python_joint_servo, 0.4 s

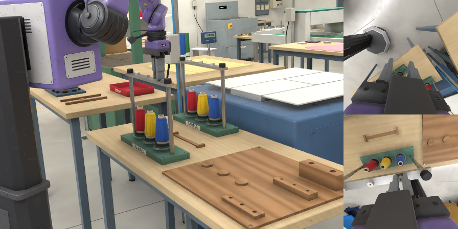R joints 158 -9 15 119 16 -44 50, 423 -136 281, 0 0 -100, -42 -91 0, 14. L joints 116 89 80 131 56 127 -76, 360 330 361, 0 0 -100, 97 26 0, 41. Torso joints 838. Base. Camera -784 -1088 534, 77 58 -25, 59 -81 -6
right.servo_j([2.754, -0.165, 0.257, 2.076, 0.283, -0.761, 0.869])
right.gripper.move(0.014)
left.servo_j([2.025, 1.551, 1.397, 2.295, 0.983, 2.212, -1.333])
left.gripper.move(0.041)
torso.move(0.838)
base.move(0.000, 0.000, 0.000)

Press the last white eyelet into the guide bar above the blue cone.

right.servo_j([2.733, -0.168, 0.253, 2.075, 0.276, -0.736, 0.860])
right.gripper.move(0.000)
left.servo_j([2.024, 1.549, 1.397, 2.293, 0.984, 2.211, -1.333])
